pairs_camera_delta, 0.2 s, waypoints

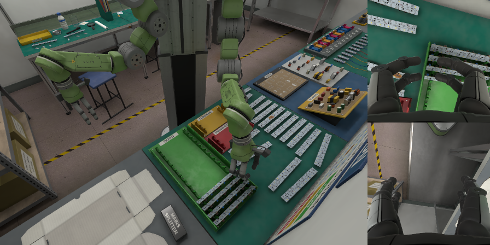R -453 -45 854, 4 67 74, 78 44 -44, 126, tips 18 -74 147, 18 74 147, -18 74 147, -18 -74 147. L 233 182 708, 26 82 50, -66 53 -53, 28, tips 18 22 131, 18 -22 130, -18 -22 131, -18 22 130. Base. Camera 736, -4 -67 -74

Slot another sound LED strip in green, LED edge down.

R: position x=+0 y=+0 z=+0 | L: position x=+24 y=-5 z=+3 rotation rx=-0.7 ry=-17.7 rz=-8.2 grip=-1 thumb thumb_x=+0 thumb_y=+0 thumb_z=+0 index index_x=+0 index_y=+0 index_z=+0 middle middle_x=+0 middle_y=+0 middle_z=+0 ring ring_x=+0 ring_y=+0 ring_z=+0 | base forward=+0 left=+0 turn_left=+0.0
